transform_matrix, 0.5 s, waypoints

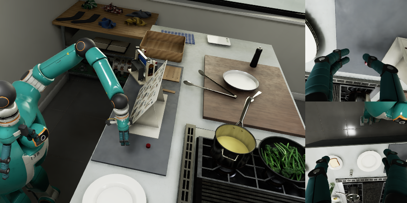R 278 -265 405, 0 0 -100, 0 100 0, 126, tips 0 -75 146, 12 74 147, -12 74 147. L 518 150 115, 18 0 -98, -13 99 -2, 32, tips 0 25 145, 12 -24 146, -12 -24 147. Base. Camera 707 -726 1078, -8 78 -62, 98 18 10
right matrix: -1.000 0.001 0.003 0.278 0.001 1.000 0.004 -0.265 -0.003 0.004 -1.000 0.405; gripper: 0.126; thumb: 0.000 -0.075 0.146; index: 0.012 0.074 0.147; middle: -0.012 0.074 0.147
left matrix: -0.976 -0.130 0.175 0.518 -0.132 0.991 0.003 0.150 -0.174 -0.020 -0.985 0.115; gripper: 0.032; thumb: 0.000 0.025 0.145; index: 0.012 -0.024 0.146; middle: -0.012 -0.024 0.147
base: 0.000 0.000 0.000

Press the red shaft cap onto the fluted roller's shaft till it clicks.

right matrix: -1.000 0.001 0.002 0.278 0.001 1.000 0.004 -0.265 -0.002 0.004 -1.000 0.405
left matrix: -0.901 -0.433 0.020 0.610 -0.433 0.901 0.006 0.213 -0.021 -0.003 -1.000 0.076; thumb: 0.000 0.024 0.145
